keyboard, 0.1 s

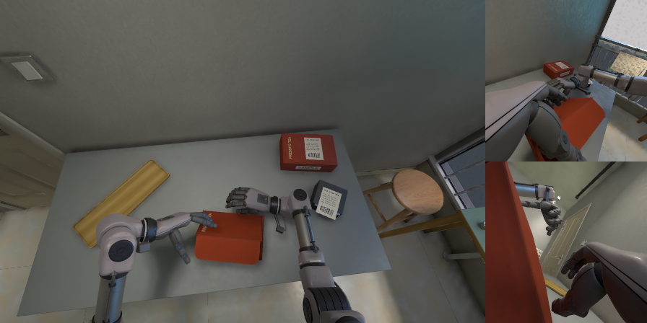R -34 787 205, -80 60 2, -58 -79 20, 47, tips 14 13 125, 23 74 125, 5 74 125, -13 75 122, -34 75 110. L -125 654 71, 57 69 -46, -52 -13 -84, 96, tips 15 12 123, 26 -106 124, 5 -106 125, -16 -106 122, -39 -101 104. Base. Head 0 63. Camera 905, 0 89 45, 100 0 0

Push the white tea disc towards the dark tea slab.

R> x6 L> a1 s1
